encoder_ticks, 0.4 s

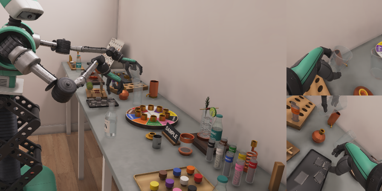R joints 54 27 -50 100 25 -85 49, 574 -80 84, 0 0 -100, 100 0 0, 40, tips 15 19 125, 24 74 125, 7 74 125, -10 40 66, -21 39 60. L joints 82 24 -73 59 60 -33 37, 756 63 155, 26 -37 -89, -94 10 -32, 53, tips 16 -13 124, 24 -81 125, 6 -81 125, -10 -43 56, -22 -42 51. Torso joints 239. Base. Camera 140 -1578 568, 37 88 -30, 93 -36 7
2666,2351,1481,3182,2329,1077,2602,40,15,19,125,24,74,125,7,74,125,-10,40,66,-21,39,60,2983,2320,1213,2719,2732,1667,2471,53,16,-13,124,24,-81,125,6,-81,125,-10,-43,56,-22,-42,51,239,0,0,2048

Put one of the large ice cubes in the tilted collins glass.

2647,2363,1479,3190,2323,1091,2604,40,15,19,125,24,74,125,7,74,124,-11,40,66,-21,38,59,2983,2321,1213,2723,2727,1665,2476,38,18,-45,117,23,-66,123,6,-65,121,-11,-42,57,-21,-42,51,239,0,0,2048
